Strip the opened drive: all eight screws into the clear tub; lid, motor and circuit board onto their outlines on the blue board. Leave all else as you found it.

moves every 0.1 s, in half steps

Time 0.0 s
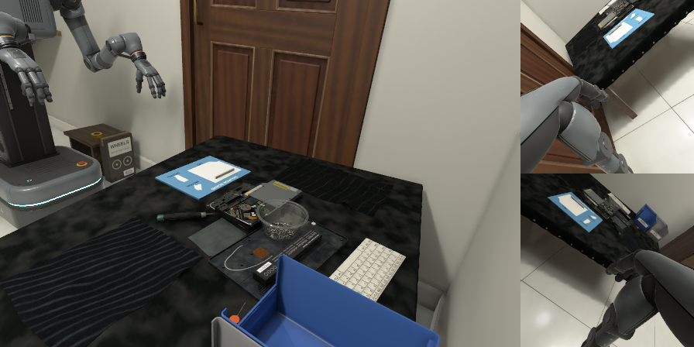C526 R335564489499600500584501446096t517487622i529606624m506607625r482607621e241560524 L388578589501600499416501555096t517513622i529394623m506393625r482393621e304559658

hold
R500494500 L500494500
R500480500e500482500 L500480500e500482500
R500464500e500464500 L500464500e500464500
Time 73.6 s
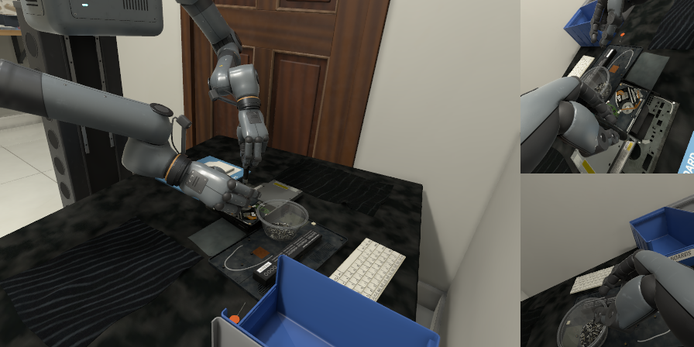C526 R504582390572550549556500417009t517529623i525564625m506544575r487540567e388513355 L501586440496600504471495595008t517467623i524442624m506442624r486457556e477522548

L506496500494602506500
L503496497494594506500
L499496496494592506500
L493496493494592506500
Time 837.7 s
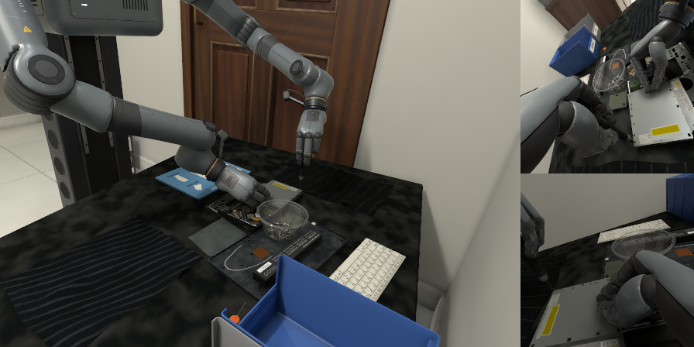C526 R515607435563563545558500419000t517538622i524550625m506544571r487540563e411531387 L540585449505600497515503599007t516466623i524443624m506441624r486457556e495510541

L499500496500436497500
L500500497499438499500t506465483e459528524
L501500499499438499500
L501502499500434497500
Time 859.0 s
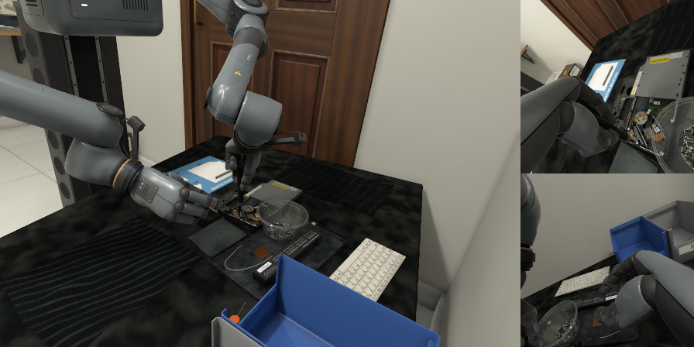C526 R486580377572550548556500417008t517529623i525564625m506544575r487540567e369506351 L500586409493600503525505403007t516466623i524443624m506441624r486457556e497500461

hold
hold
L500496500
L500494500
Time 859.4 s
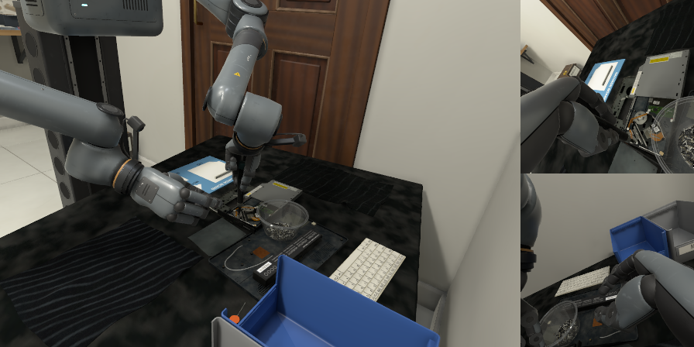C526 R486580377572550549556500417008t517529623i525564625m506544575r487540567e369506351 L500586409494600503525505403007t516466623i524443624m506441624r486457556e497500461

L500498500
L500504500
hold
hold
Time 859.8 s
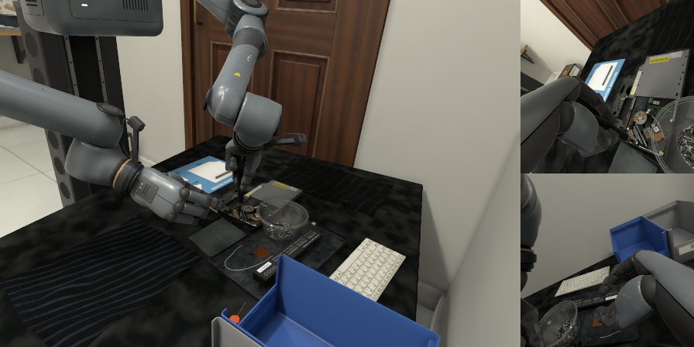C526 R486580376572550549556500417008t517529623i525564625m506544575r487540567e369506351 L500586409494600503525505403007t516466623i524443624m506441624r486457556e497501461

hold
L500502500
L500504500
L500504500
hold
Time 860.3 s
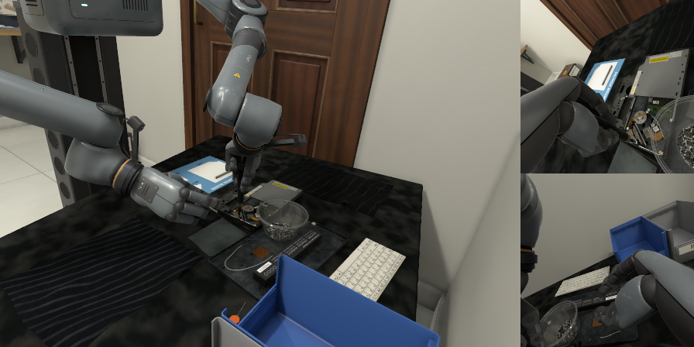C526 R486580377572550548556500417008t517529623i525564625m506544575r487540567e369506351 L500586409494600503525505403007t516466623i524443624m506441624r486457556e496501460

hold
L501502501500480500500
L500502503500458500500e507500510
L500502506500428500500
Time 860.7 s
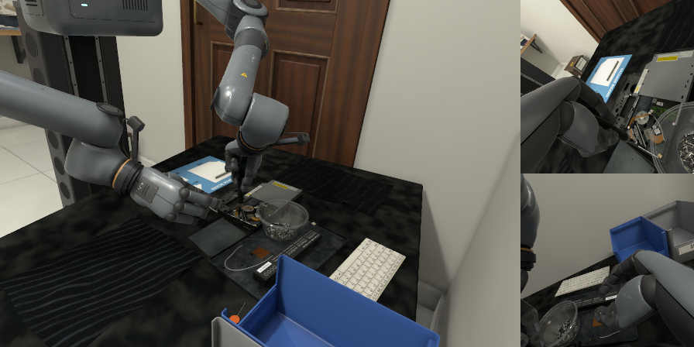C526 R486580376572550548556500417008t517529623i525564625m506544575r487540567e369506351 L500586409493600502539505408007t516466623i524443624m506441624r486457556e497501461

L500502506500404500500
L500502506500392500500e542510572
L499502504500392500500
L496500504499390501500
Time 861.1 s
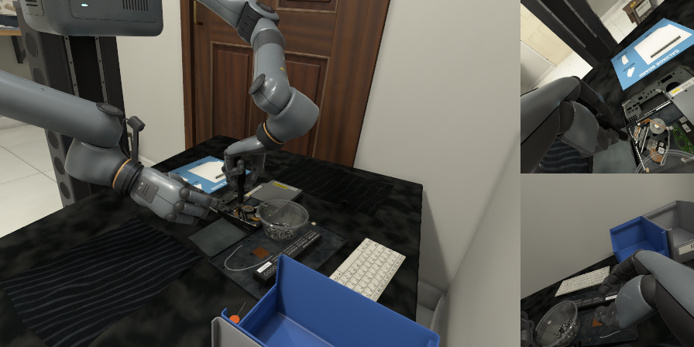C526 R486580377572550548556500417008t517529623i525564625m506544575r487540567e369506351 L500587410495600497592504461007t516466623i524443624m506441624r486457556e505503476

L494500503499390501500e534508617
L496502501500390500500
L494500500500392500500
L493500499500398500500
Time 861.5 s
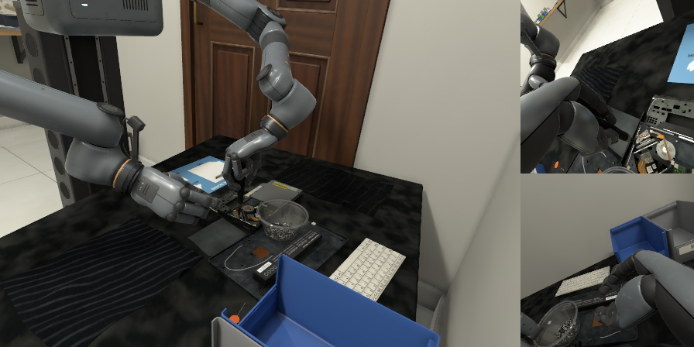C526 R486580377572550549556500417008t517529623i525564625m506544575r487540567e369506351 L498586410499600494592503540007t516466623i524443624m506441624r486457556e510504500

L493500496499406499500
L494500497499414499500
L497500497497422500500
L499500499497426500500
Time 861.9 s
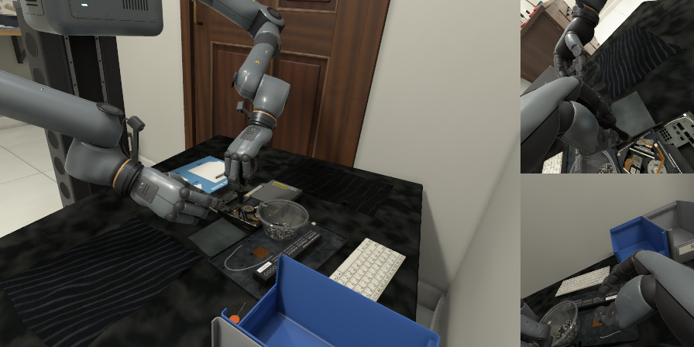C526 R486580377572550549556500417008t517529623i525564625m506544575r487540567e369506351 L498586409503600495554503584007t516466623i524443624m506441624r486457556e509504514

L503500500497424500500e442574553
L503500500499416499500
L500500500500406497500
L500500500500394497500
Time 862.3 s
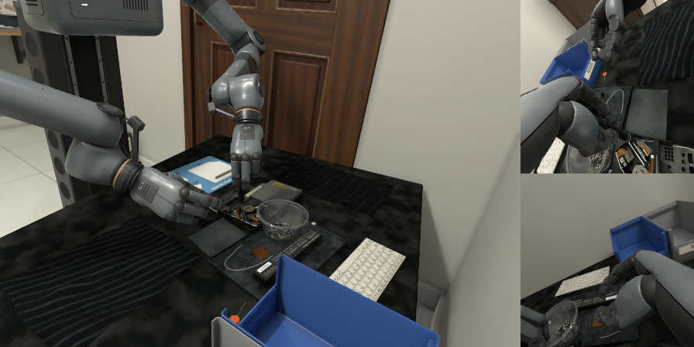C526 R486580377572550548556500417008t517529623i525564625m506544575r487540567e369506351 L498586408505600497498503600007t516466623i524443624m506441624r486457556e494523523

L500500497499390496500
L499500496501388496500
L499500496501388496500e403560419
L499500496501390496500
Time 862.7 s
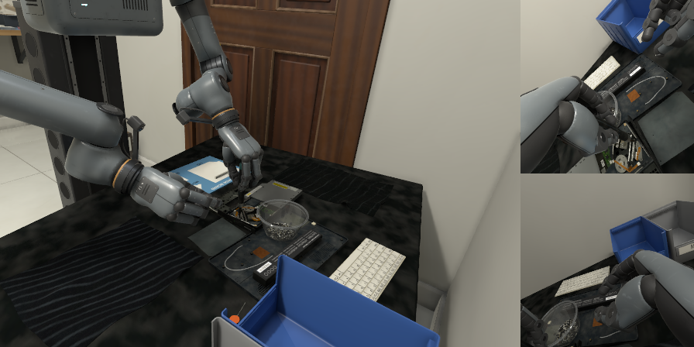C526 R486580377572550548556500417008t517529623i525564625m506544575r487540567e369506351 L498585408506600502419504559007t516466623i524443624m506441624r486457556e470540512

L500500497501390496500e450518397
L500498497503400497500e471500401
L503490497501426499500
L500486500501468499500
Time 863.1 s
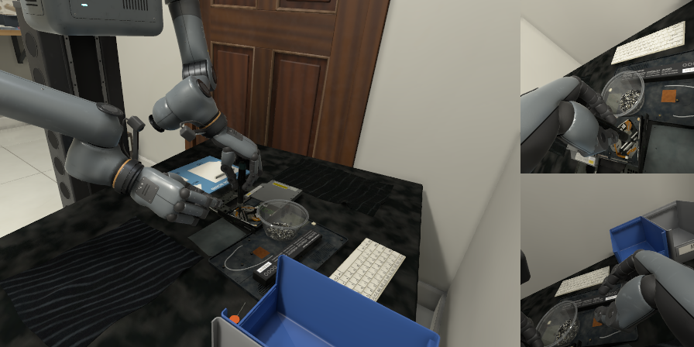C526 R486580376572550548556500417008t517529623i525564625m506544575r487540567e369506351 L499584407503600506400504492007t516466623i524443624m506441624r486457556e461542492

L499490504501536501500
L499496507501588504500
L500498506501610504500
L500498503499612504500
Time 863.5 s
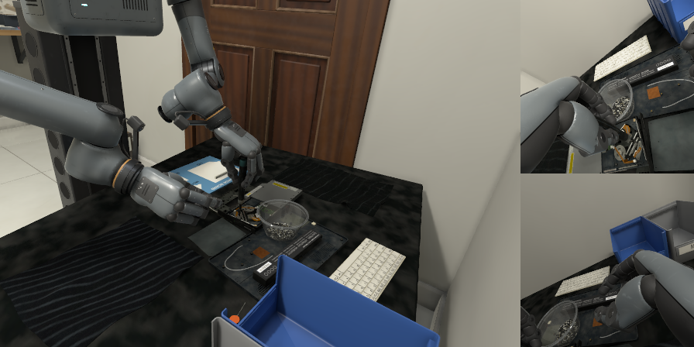C526 R486580377572550549556500417008t517529623i525564625m506544575r487540567e369506351 L499583408505600505408502540007t516466623i524443624m506441624r486457556e468541506

L500500500497612506500
L501500501497612506500e594438573
L504498504497612506500
L506498506496608504500
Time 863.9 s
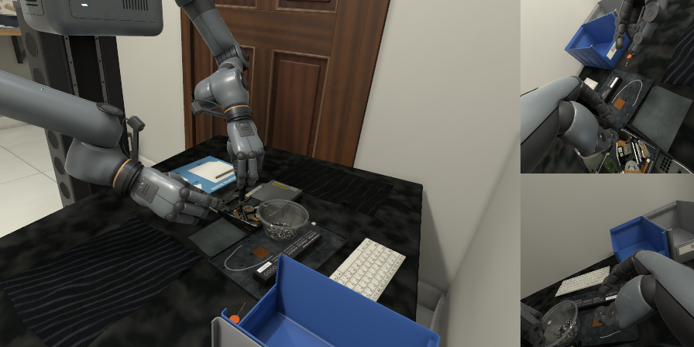C526 R486580377572550549556500417008t517529623i525564625m506544575r487540567e369506351 L499584408505600501459501591007t516466623i524443624m506441624r486457556e487529521

L506496503496596504500
L504496499496586504500
L501496496496582504500
L496496496497582506500
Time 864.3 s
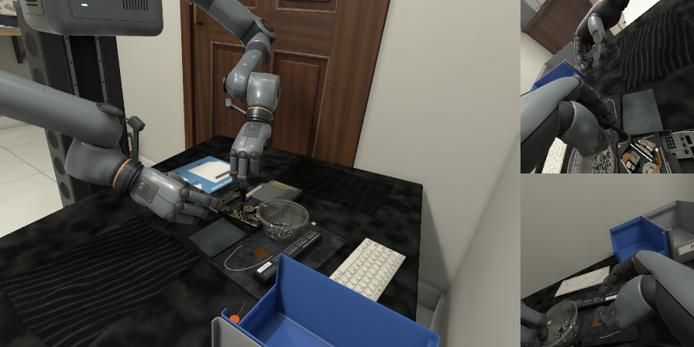C526 R486580377572550548556500417008t517529623i525564625m506544575r487540567e369506351 L499584409503600497528502596007t516466623i524443624m506441624r486457556e506509518

L493496496499586504500
L494498500497590503500
L500498503497596506500
L504498504496604507500
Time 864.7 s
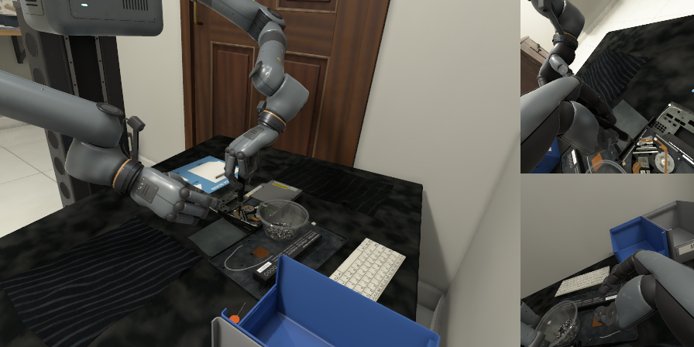C526 R486580377572550548556500417008t517529623i525564625m506544575r487540567e369506351 L499585409498600495586504552007t516466623i524443624m506441624r486457556e510505503

L507498501497608506500
L504498499496610504500
L503498497497612503500e471482376
L503498497499612501500
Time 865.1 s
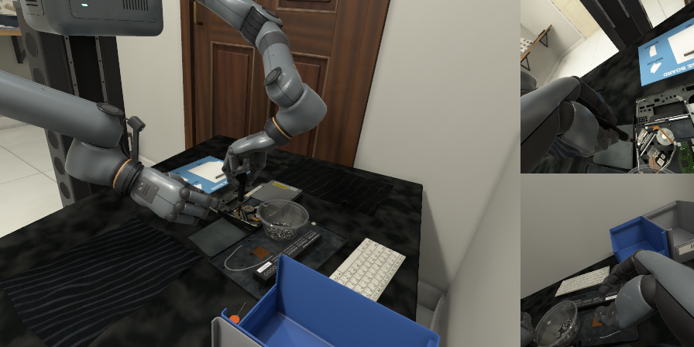C526 R486580376572550548556500417008t517529623i525564625m506544575r487540567e369506351 L500585410492600497596507473007t516466623i524443624m506441624r486457556e506504479

L503496497497612500500e459478399
L500498497497610500500
L500500497497606500500
L497502497497578497500
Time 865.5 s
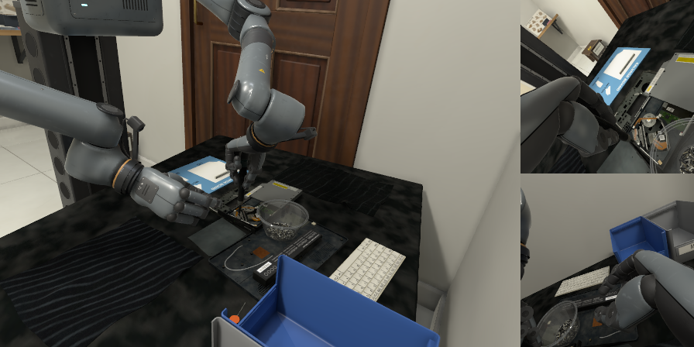C526 R486580376572550548556500417008t517529623i525564625m506544575r487540567e369506351 L500585409491600502546506411007t516466623i524443624m506441624r486457556e498501462

L496504499499548496500
L499506501500522497500
hold
L500502500
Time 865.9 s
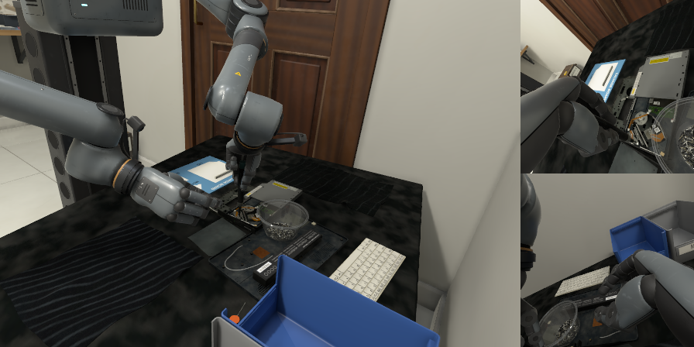C526 R486580377572550548556500417008t517529623i525564625m506544575r487540567e369506351 L500586409493600503525505403007t516466623i524443624m506441624r486457556e497501461

hold
hold
L500496500
L500494500
L501494499
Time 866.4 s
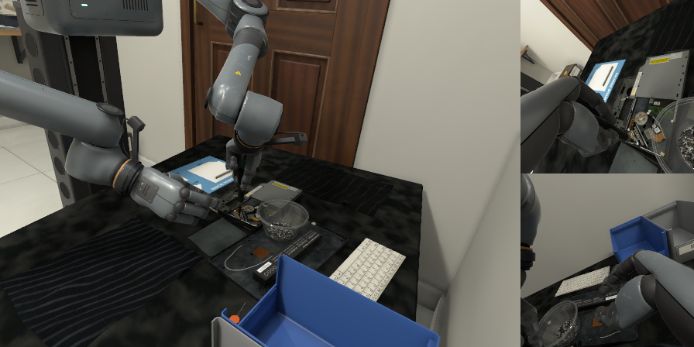C526 R486580377572550549556500417008t517529623i525564625m506544575r487540567e369506351 L500585409493600503525505403007t516466623i524443624m506441624r486457556e497500461

L500498497
L500504497e497492494
L500506500e497496494
L500504500
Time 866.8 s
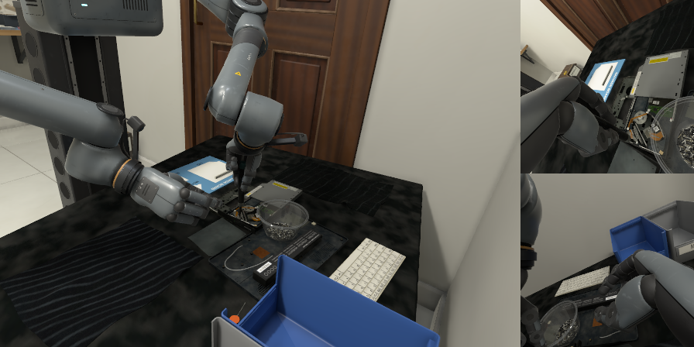C526 R486580376572550548556500417008t517529623i525564625m506544575r487540567e369506351 L500586409494600503525505403007t516466623i524443624m506441624r486457556e496500460

hold
hold
hold
L501496501
L501492501
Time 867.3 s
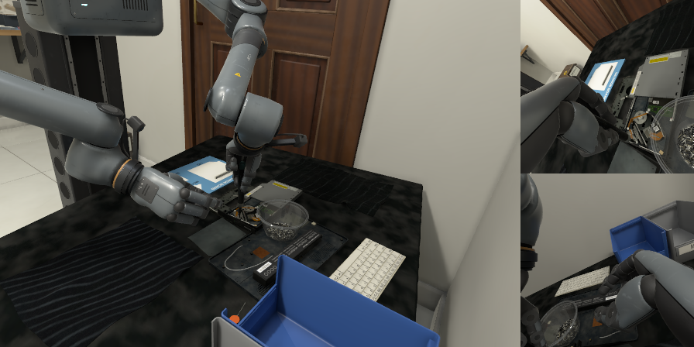C526 R486580376572550548556500417008t517529623i525564625m506544575r487540567e369506351 L500586409493600503525505403007t516466623i524443624m506441624r486457556e496500460

L500496500
L499504501
L499506501
hold
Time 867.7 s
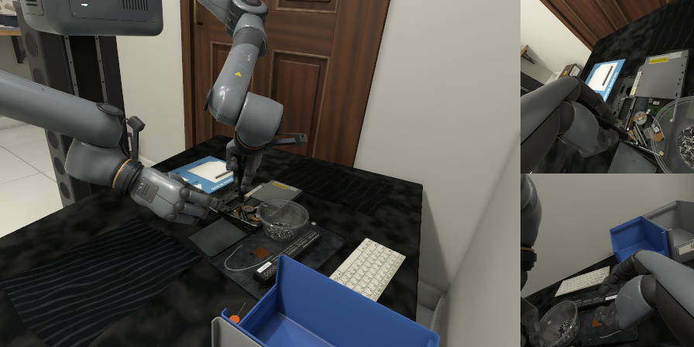C526 R486580377572550549556500417008t517529623i525564625m506544575r487540567e369506351 L500586409493600503525505403007t516466623i524443624m506441624r486457556e496500460

hold
hold
L500496500
L500492500
L500496500
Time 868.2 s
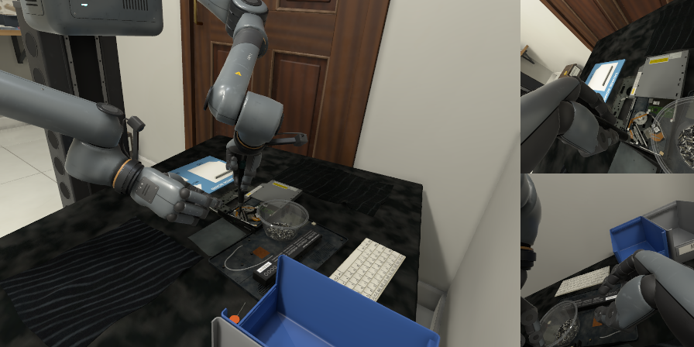C526 R486580376572550549556500417008t517529623i525564625m506544575r487540567e369506351 L500586409493600503525505403007t516466623i524443624m506441624r486457556e497500460

L500504500
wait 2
L500500500
hold
L500500500500498500500
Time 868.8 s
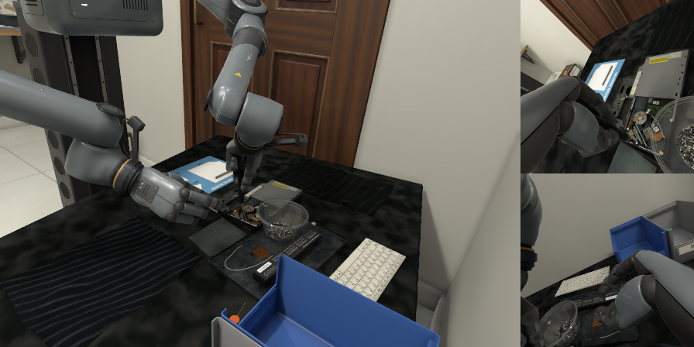C526 R486580377572550548556500417008t517529623i525564625m506544575r487540567e369506351 L500586409493600503525505403007t516466623i524443624m506441624r486457556e496500460

L500502500500482500500
L500504503499458501500
L500504506499428501500
L500502506500406500500e532508548
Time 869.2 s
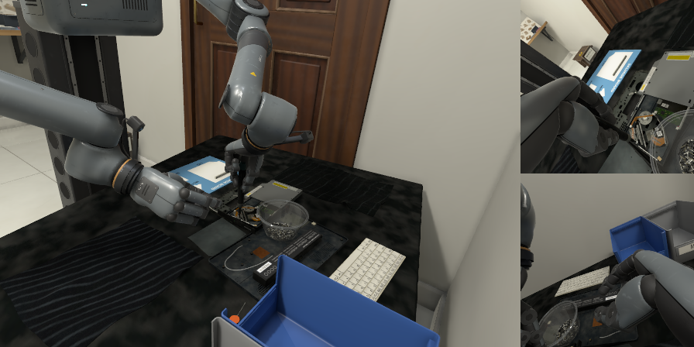C526 R486580376572550548556500417008t517529623i525564625m506544575r487540567e369506351 L500586409493600500553504416007t516466623i524443624m506441624r486457556e498502463

L499502504500392500500
L496502504500390500500
L496500504500390500500e541510607
L496500504500390500500
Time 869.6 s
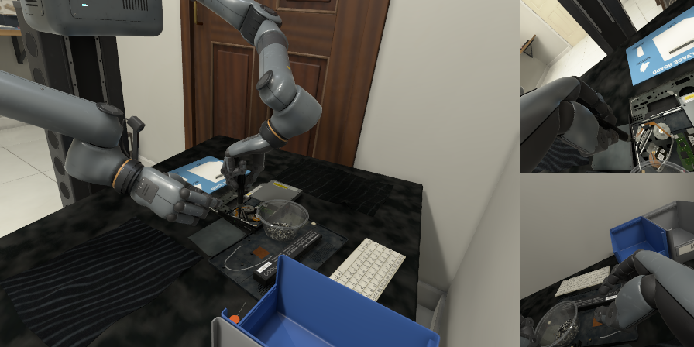C526 R486580376572550548556500417008t517529623i525564625m506544575r487540567e369506351 L499586410495600495598504481007t516466623i524443624m506441624r486457556e507504482

L493502501500390500500
L493500499500392500500e514500612
L493500499500400500500
L491502497499406499500
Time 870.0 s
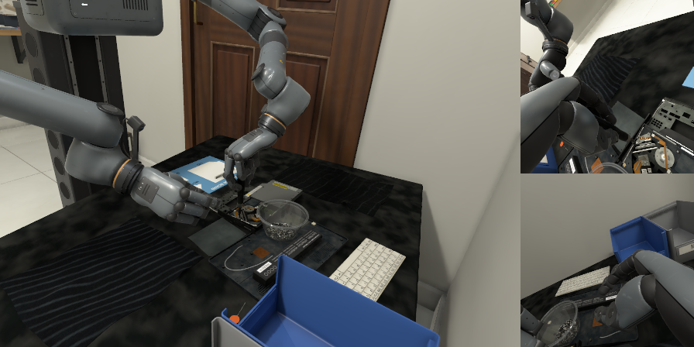C526 R486580377572550549556500417008t517529623i525564625m506544575r487540567e369506351 L498586409501600494582503557007t516466623i524443624m506441624r486457556e510504505

L494500497499416499500
L496500499497422500500
L500500497497426500500e465548555
L503500500499424499500
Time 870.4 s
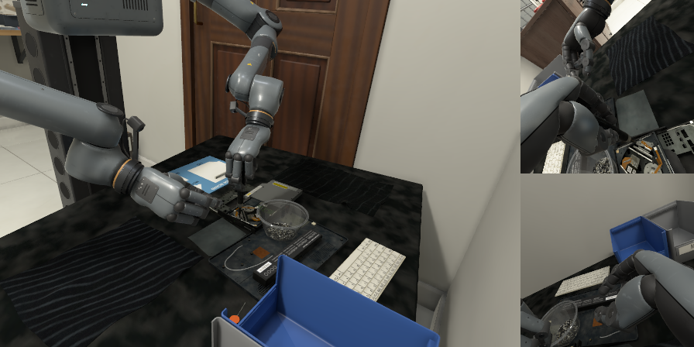C526 R486580377572550549556500417008t517529623i525564625m506544575r487540567e369506351 L498586409504600495535503593007t516466623i524443624m506441624r486457556e507507517

L503500500499418499500
L500500500499406496500
L499500499499396496500
L499500496499392496500
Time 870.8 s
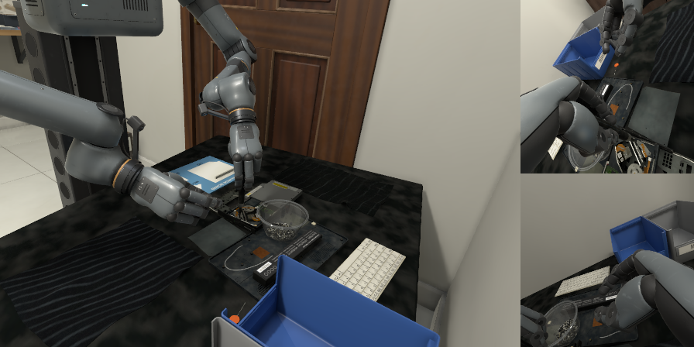C526 R486580377572550548556500417008t517529623i525564625m506544575r487540567e369506351 L498585408506600498468504595007t516466623i524443624m506441624r486457556e487529522

L497500494501390496500
L497500494501390496500
L499500496501390496500e419538403
L500500497503392497500e454514396
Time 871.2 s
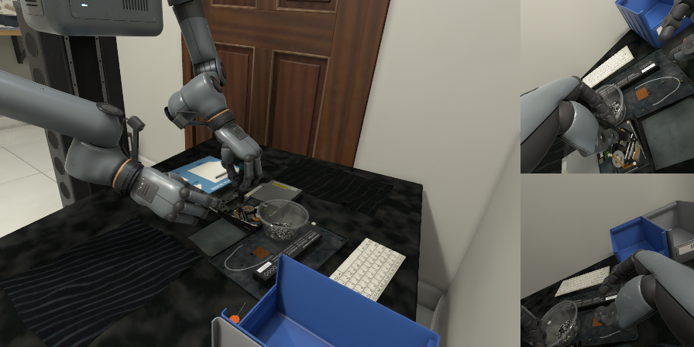C526 R486580377572550548556500417008t517529623i525564625m506544575r487540567e369506351 L498585407506600503409504541007t516466623i524443624m506441624r486457556e466542507

L501498496503400497500e471500398
L501490496503424497500
L501486499501470499500
L500488503501538501500
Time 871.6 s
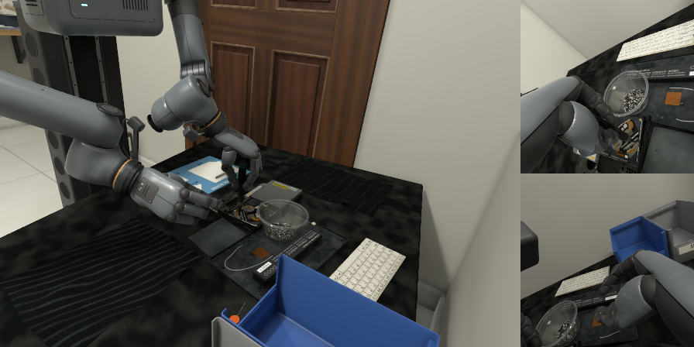C526 R486580376572550549556500417008t517529623i525564625m506544575r487540567e369506351 L499584407503600506401504489007t516466623i524443624m506441624r486457556e461542491

L499496507501590504500
L499498504500608506500
L500498500499610504500
L500500500499612504500
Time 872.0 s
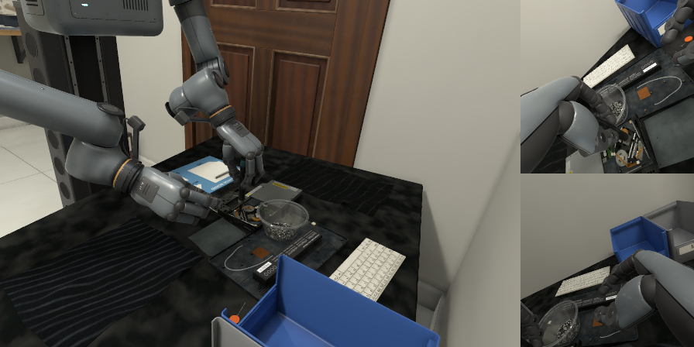C526 R486580377572550549556500417008t517529623i525564625m506544575r487540567e369506351 L499583408505600505419501558007t516466623i524443624m506441624r486457556e472540511

L501498501497614506500e593440574
L504498504496612507500
L507498504494608506500
L507496501496596504500
